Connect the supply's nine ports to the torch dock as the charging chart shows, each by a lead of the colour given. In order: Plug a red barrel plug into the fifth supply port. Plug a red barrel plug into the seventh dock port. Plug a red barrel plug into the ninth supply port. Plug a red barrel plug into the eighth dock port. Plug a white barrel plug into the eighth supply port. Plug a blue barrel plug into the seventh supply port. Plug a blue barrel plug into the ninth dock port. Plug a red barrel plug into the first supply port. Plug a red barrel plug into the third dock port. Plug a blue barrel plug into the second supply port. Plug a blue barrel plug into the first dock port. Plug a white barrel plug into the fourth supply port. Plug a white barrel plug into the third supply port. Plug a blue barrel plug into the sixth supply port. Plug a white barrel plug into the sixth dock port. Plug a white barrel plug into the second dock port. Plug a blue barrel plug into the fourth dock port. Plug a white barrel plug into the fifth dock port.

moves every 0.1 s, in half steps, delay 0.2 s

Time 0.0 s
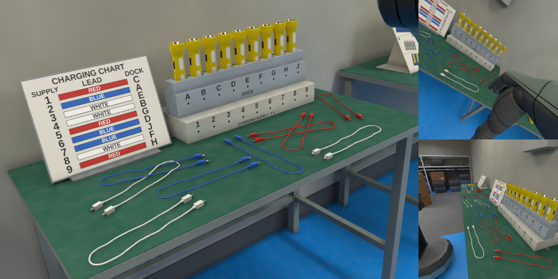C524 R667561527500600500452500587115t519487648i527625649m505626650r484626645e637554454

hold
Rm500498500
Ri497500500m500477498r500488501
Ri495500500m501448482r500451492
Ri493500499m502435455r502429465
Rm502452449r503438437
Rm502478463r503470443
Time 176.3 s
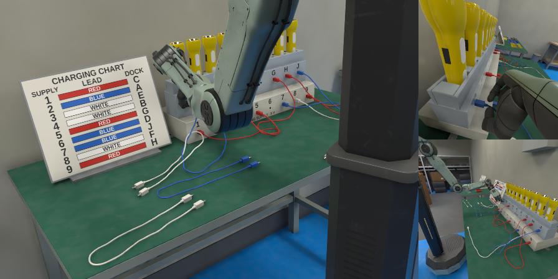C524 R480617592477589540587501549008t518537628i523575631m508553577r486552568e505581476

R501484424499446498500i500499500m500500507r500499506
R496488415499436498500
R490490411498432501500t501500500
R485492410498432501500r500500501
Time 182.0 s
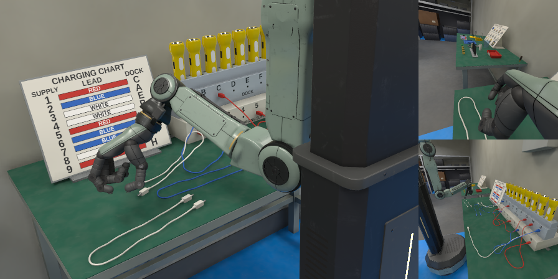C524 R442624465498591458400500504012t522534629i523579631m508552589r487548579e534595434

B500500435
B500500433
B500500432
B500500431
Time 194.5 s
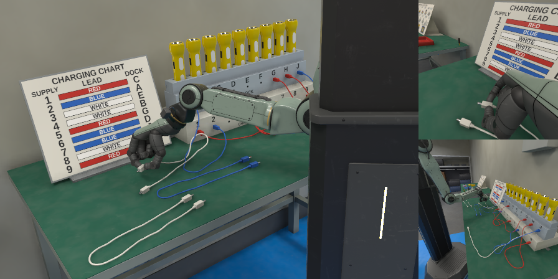C524 R445638524474591467421499561000t520542628i524568632m508555575r486552567e563592487

R603480570499558498500
R601490572500558500500
R601498572499558498500
R601504572499556498500
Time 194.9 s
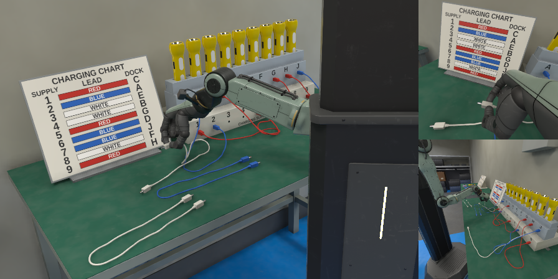C524 R466629538462590480453500588000t519542628i524568632m508555575r486552567e577595480

R600508575501556497500
R598510575501558497500
R598512575501558497500
R597516578501556497500
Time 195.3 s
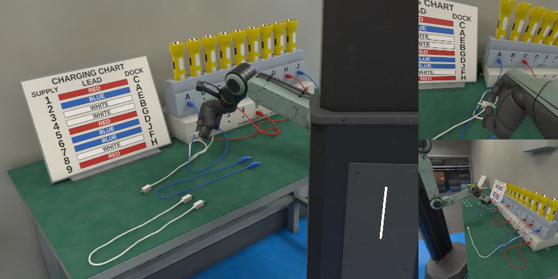C524 R488630555457590497494501600000t519542628i524568632m508555575r486552567e585595475

R594518581501556497500
R590520582501558497500
R587524585501558497500
R580526590501558497500
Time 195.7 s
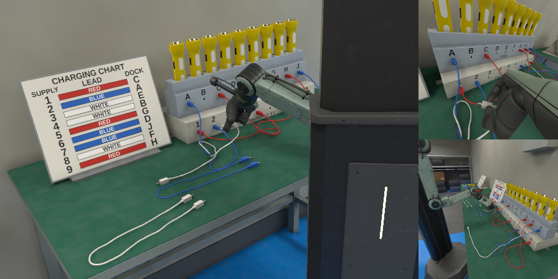C524 R509632573460590515536501593000t519542628i524568632m508555575r486552567e585595474

R571528595501560497500
R553528592501554497500
R529528583501546496500
R509524566501530496500
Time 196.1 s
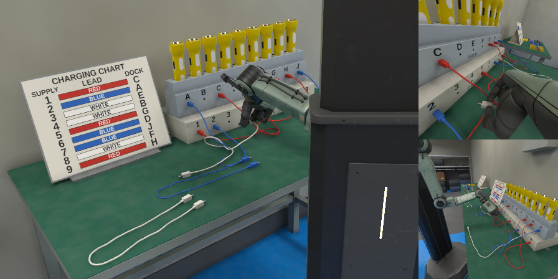C524 R527638593470590530573501569000t519542628i524568632m508555575r486552567e578595484

R495516548499512498500
R494510525
hold
Rt505519490i504480487
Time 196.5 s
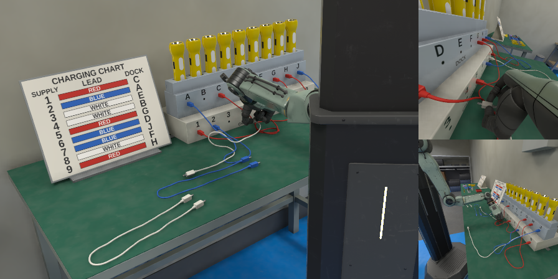C524 R530643608478591536586500551000t519542628i524568632m508555575r486552567e568592498

R498500501t505515493i504484490m500500499r500500499
Rt504511495i502488493
hold
R502500499m500500501r500500501
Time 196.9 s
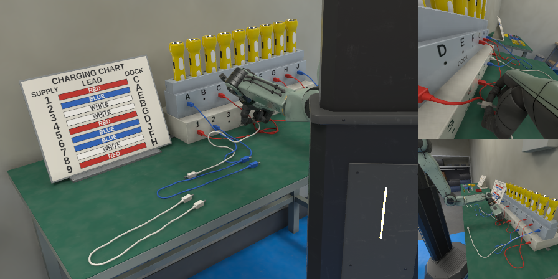C524 R530644609479591536586500551000t519542628i524568632m508555575r486552567e567591499

hold
R499498503502502499500
R497496509503508501500
R494498515501508502500
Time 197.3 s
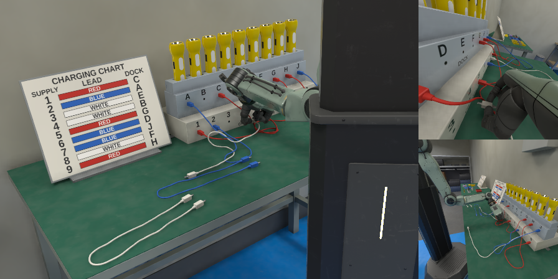C524 R530644609479591536586500551001t520541628i524568632m508555575r486552567e567591499

R492500515500504500500
R494498513
R496498506
R497500503
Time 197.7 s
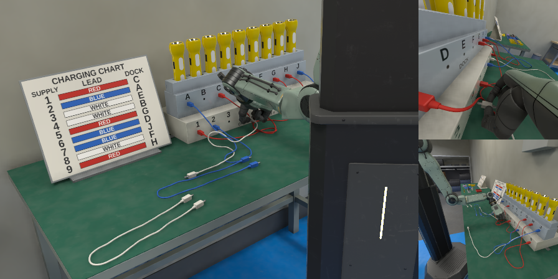C524 R529643612480590538588500547001t520541628i524568632m508555575r486552567e565590502

R497500505
R496500506
R496500506
R496500506
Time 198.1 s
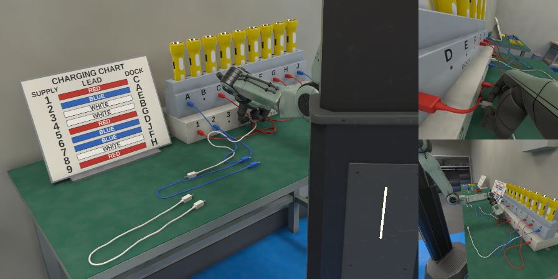C524 R528643613480590538588500547001t520541628i524568632m508555575r486552567e564590503

R496498508
R497500505
Ri503487493
R499500503t504514494i503485491
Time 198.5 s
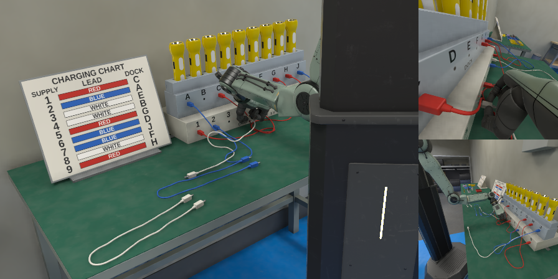C524 R527643614480590538588500547001t520541628i524568632m508555575r486552567e563589505

Rt504516493i504483490
R496500501t504518491i502482488
Rt504520490i501480487
Rt504518491i504482488
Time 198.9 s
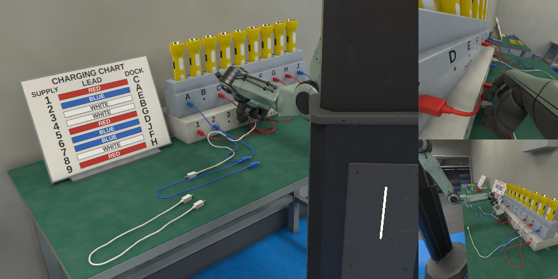C524 R527643614480590538588500547000t521542628i528567632m508555575r486552567e563589505

Rt504519490i504481487
R498500501t505521489i504479486
Rt505522488i504478485
hold
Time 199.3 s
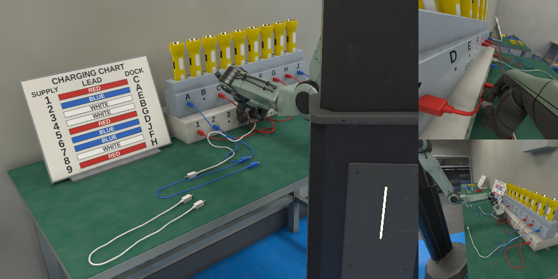C524 R527643614480590538589500547000t520542629i525568632m508555575r486552567e563589505

hold
hold
R492500507
R487500513503500501500
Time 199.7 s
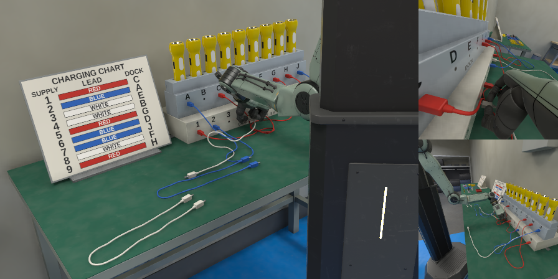C524 R527643614480590538588500547000t520542628i525567632m508555575r486552567e563589505

R486498515
R488498514
R486498515
R484500516
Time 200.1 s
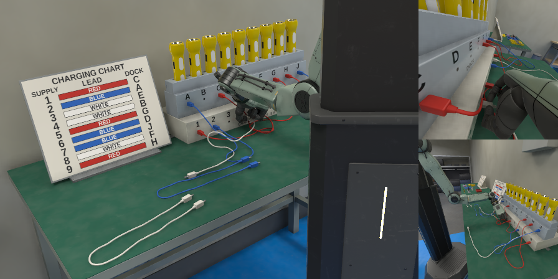C524 R526643615480590539589500546000t519542628i525568632m508555575r486552567e562588506

R487500513
R487496513
R486498515
R486500515
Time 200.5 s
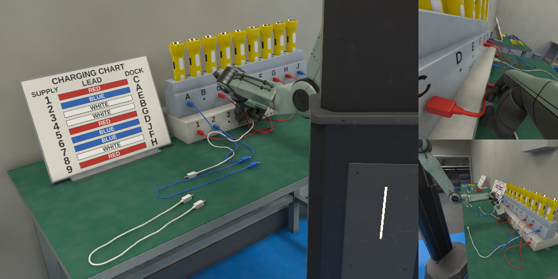C524 R526643616480590539589500546000t519543628i525568632m508555575r486552567e561588507

R492500507
R496500501
R496500499
R496500499
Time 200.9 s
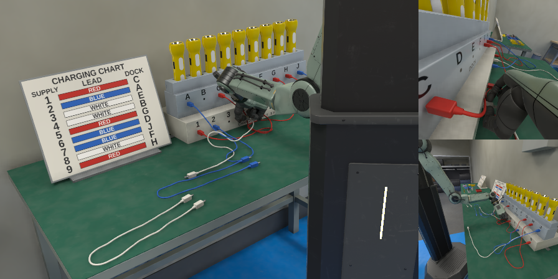C524 R525643616480590539589500546000t518543628i525568632m508555575r486552567e561588507

R498500501
hold
hold
R498500501t506515492i503485489m500499503r500499503
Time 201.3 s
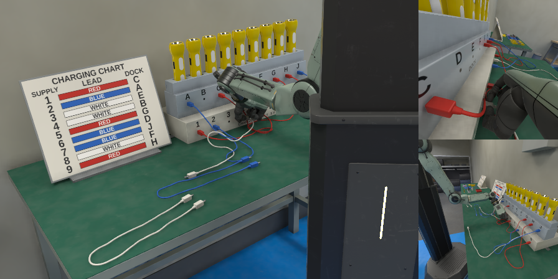C524 R525643616479590539589500546000t518542628i525568633m508555575r486552567e562588506

R500500500t504502498i500499495m500499507r500497508
Rt504493502i499509498m500497510r500498507
Rt504491502i499510498m499500508r500497509
Rt503491502i499511500m499502505r500499506
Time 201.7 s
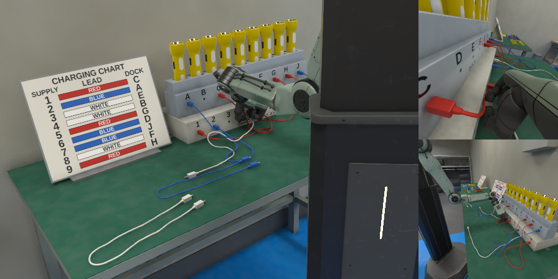C524 R525643616479590539589500546000t519542628i524568632m508554578r486551570e562588506

R503498497t501499499i500501500m500500505
R508480491t500499499i500501501m500500502
R513460481t499497499i499503500m500499502
R520444470500490500500i499504500m500500501
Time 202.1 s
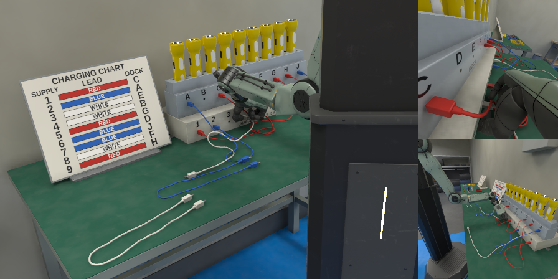C524 R526643616479590539588500547014t523534630i523579630m508554587r487548579e562588506

R527438460500480500500
R531440454500472500500
R534448449498462501500
R536454444498454501500
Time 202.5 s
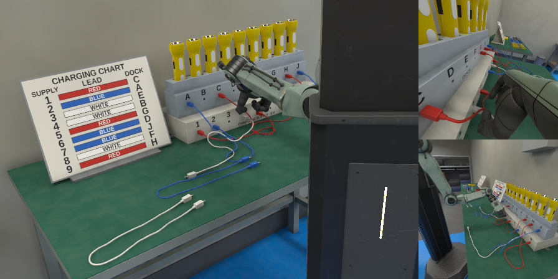C524 R530632610476590537585500553017t522531629i523582630m508553589r486548579e568591498

R538466441499450498500
R535476440502448499500
R533486441500448500500
R533492445500448500500
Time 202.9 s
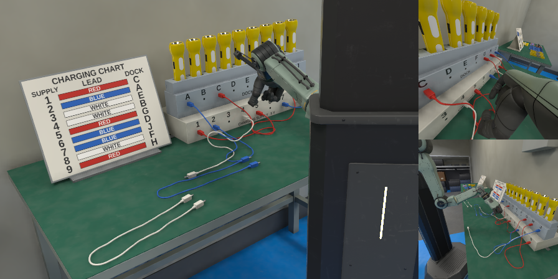C524 R537622597466590527563500578017t522531629i523582630m508553589r486548579e580595483

R530498450500450500500
R527502453500454500500
R525504454500454500500
R525508454500452500500
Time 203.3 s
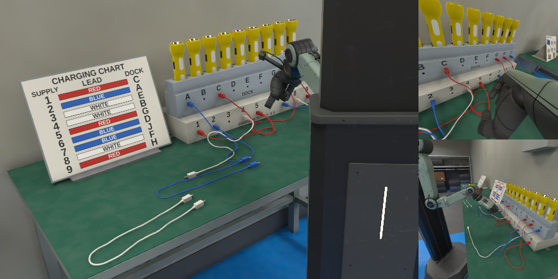C524 R544619584459590512528500596017t522531629i523582630m508553589r486548579e586595468

R526508456500450500500
R525510454499446498500
R525512454499446498500
R522514459498448501500
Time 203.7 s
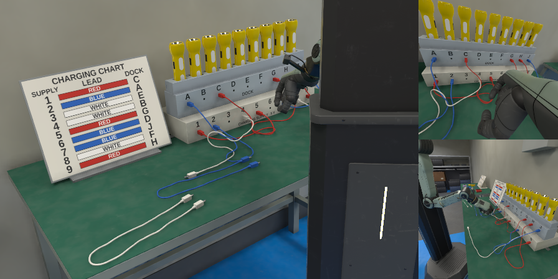C524 R548620575457590499496499600017t522531629i523582630m508553589r486548579e584594463

R518512465498454501500
R513508475497466499500
R508506485497478499500
R504504494497488499500
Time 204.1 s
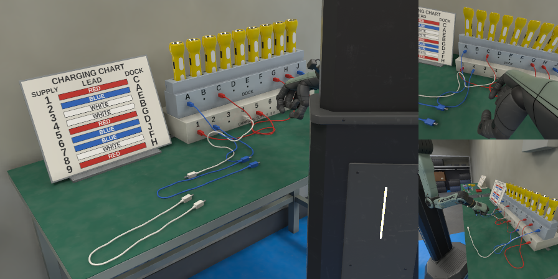C524 R554623563461591482455498589017t522531629i523582630m508553589r486548579e582595466

hold
hold
hold
hold
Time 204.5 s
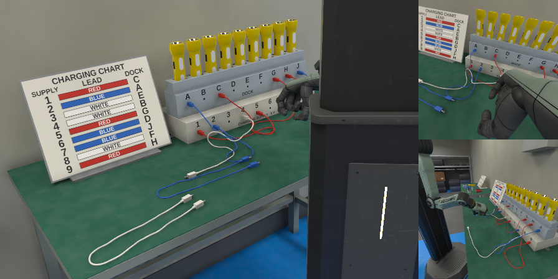C524 R555624561464591478445499584017t522531629i523582630m508553589r486548579e582595469

Re499494498
R500502500e499486496
Re500478494
Re499474492
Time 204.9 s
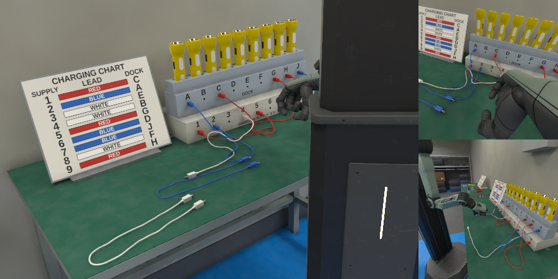C524 R555624561464591477445500584017t522531629i523582630m508553589r486548579e582594469

Re499470492
Re499466492
Re499462492
Re500460494
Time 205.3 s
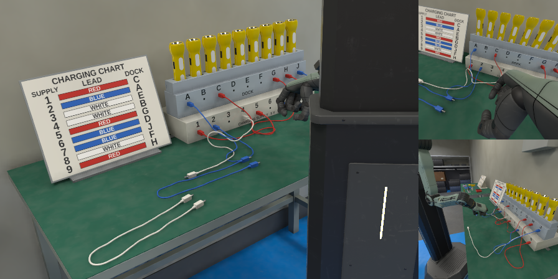C524 R555624561464590477445500584017t522531629i523582630m508553589r486548579e582589468

Re500460494
Re500460494
Re499460496
Re499460496
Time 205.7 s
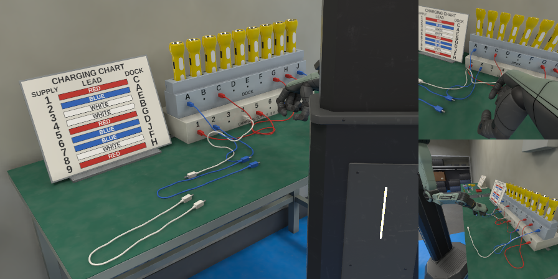C524 R555624561464590477445500584017t522531629i523582630m508553589r486548579e582580467

Re499462498
Re499466498
Re500472500
R500498500e500478500
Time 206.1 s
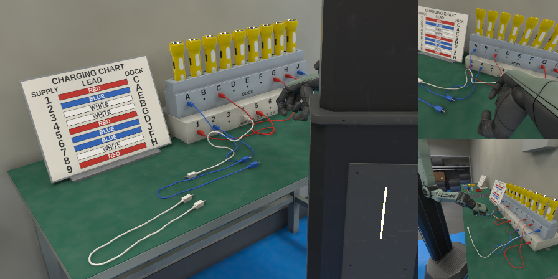C524 R555624561464590477445500584017t522531629i523582630m508553589r486548579e582571467

Re499484498
hold
hold
hold
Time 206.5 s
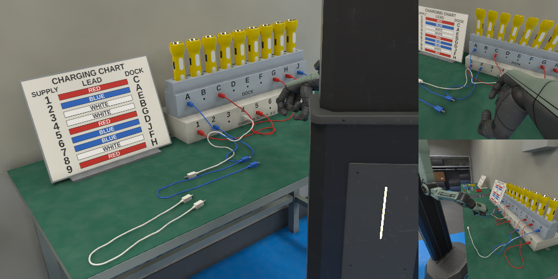C524 R555624561464591477445500584017t522531629i523582630m508553589r486548579e582566467

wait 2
B500500502
B500500507
B500500514
B500500521
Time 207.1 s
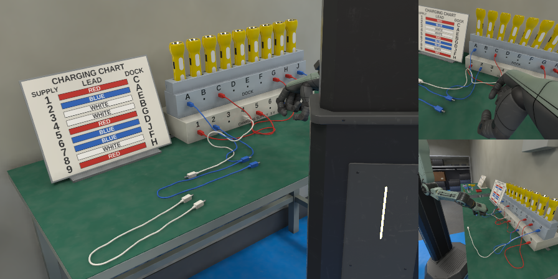C524 R555624561464591477445500584017t522531629i523582630m508553589r486548579e582566467

R497500499 B500500527
B500500533
B500500539
B500500545
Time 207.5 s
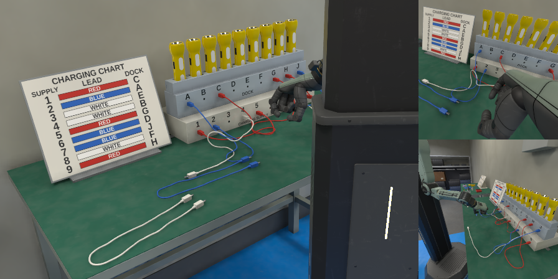C524 R549624559466591475440500580017t522531629i523582630m508553589r486548579e581566467

B500500549
B500500553
B500500557
B500500561
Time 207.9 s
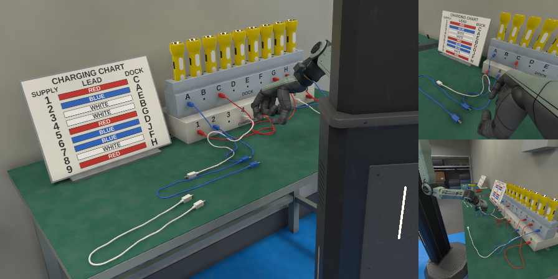C524 R535624554470591470430500571017t522531629i523582630m508553589r486548579e580566467

B500500564
B500500565
B500500566
B500500567
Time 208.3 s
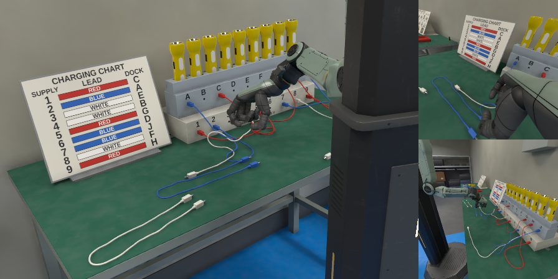C524 R518624544476591465418500557017t522531629i523582630m508553589r486548579e578566467

B500500567
B500500567
B500500565
B500500563
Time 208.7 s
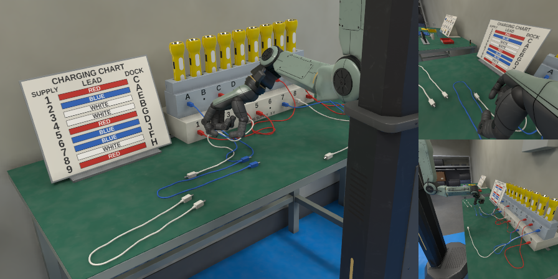C524 R503624532482591462409500541017t522531629i523582630m508553589r486548579e576566466

B500500560
B500500557
B500500552
B500500548
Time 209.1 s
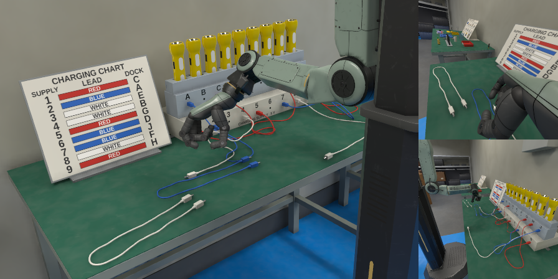C524 R488624513491591459402500520017t522531629i523582630m508553589r486548579e574566465

B500500543
B500500538
B500500532
B500500526
